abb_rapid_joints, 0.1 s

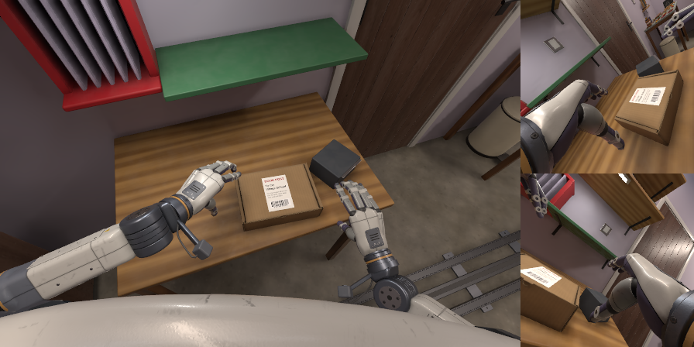R joints -21 48 -36 112 67 38 -40, 413 -187 144, 80 27 -53, 50 18 85, 96, tips 15 -12 123, 21 106 124, 4 106 125, -13 107 121, -28 104 102. L joints 3 52 -46 132 -10 -39 52, 419 109 180, 41 -23 -88, -77 44 -47, 96, tips 15 12 123, 21 -101 126, 4 -106 125, -13 -107 122, -27 -102 103. Torso joints 773. Base. Head 3 57. Camera 120 4 732, 55 3 -84, 6 -100 0
T_ROB_R: MoveAbsJ [-20.5,47.7,-36.1,112.0,67.2,38.3,-40.3], vmax, fine, tool0;
T_ROB_R: g_MoveTo 96.0;
T_ROB_R: Set_thumb [15.0,-11.8,123.1];
T_ROB_R: Set_index [20.9,105.8,124.2];
T_ROB_R: Set_middle [3.9,106.1,125.1];
T_ROB_R: Set_ring [-12.7,107.1,121.4];
T_ROB_R: Set_little [-27.8,104.2,102.3];
T_ROB_L: MoveAbsJ [2.6,51.6,-46.3,132.4,-10.3,-38.8,51.7], vmax, fine, tool0;
T_ROB_L: g_MoveTo 96.0;
T_ROB_L: Set_thumb [14.7,12.0,122.7];
T_ROB_L: Set_index [21.2,-101.3,125.6];
T_ROB_L: Set_middle [4.0,-106.1,125.0];
T_ROB_L: Set_ring [-12.8,-106.8,121.6];
T_ROB_L: Set_little [-27.5,-102.1,103.5];
Set_torso [773.4];
Set_base [0.0,0.0,0.0];
Set_head [3.2,56.9];

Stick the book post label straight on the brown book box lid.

Stop;
